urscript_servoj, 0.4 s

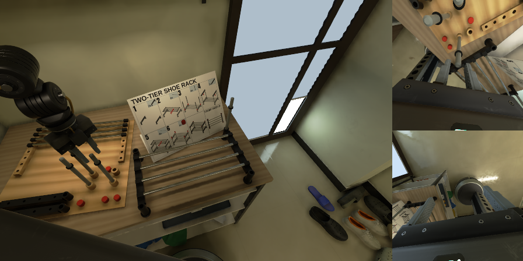R joints 151 59 -133 126 -84 30 -155, 382 -419 394, 0 0 -100, -84 -54 0, 110. L joints 119 73 -122 131 -77 11 36, 348 412 234, -6 -14 -99, 94 -35 0, 32. Torso joints 842. Head 13 49. Camera 125 17 705, 64 14 -76, 22 -98 0
servoj([2.6359, 1.0281, -2.3202, 2.2015, -1.4659, 0.5150, -2.7081]) # right
rq_move(0) # right
servoj([2.0801, 1.2749, -2.1363, 2.2825, -1.3364, 0.1852, 0.6223]) # left
rq_move(182) # left
set_torso([0.842])
set_head([0.2214, 0.8614])

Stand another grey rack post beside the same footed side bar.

servoj([2.6359, 1.0289, -2.3207, 2.2014, -1.4662, 0.5147, -2.7090]) # right
servoj([1.9818, 1.2719, -2.1584, 2.2551, -1.2651, 0.0974, 0.5903]) # left
